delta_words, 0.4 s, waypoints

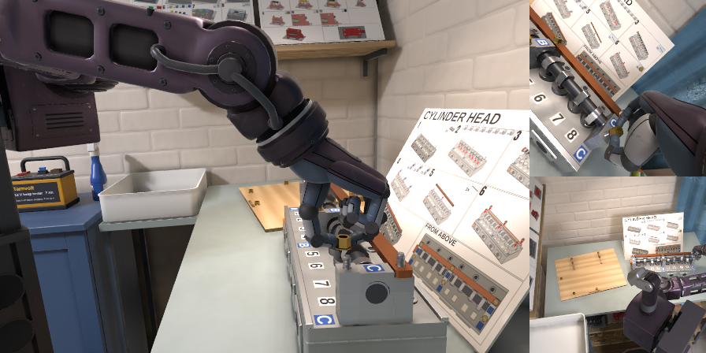R 72 144 319, -1 100 0, 99 1 17, 5, tips 14 25 90, 15 49 92, 5 38 53, -9 35 47, -18 35 42. Base. Camera 294, -1 21 98, 100 5 0

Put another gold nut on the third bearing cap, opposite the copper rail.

R right 1 down 3 away 2 tipaway 0 close 5t501506497i501493496m500500500r500500500l501499501 B500500500
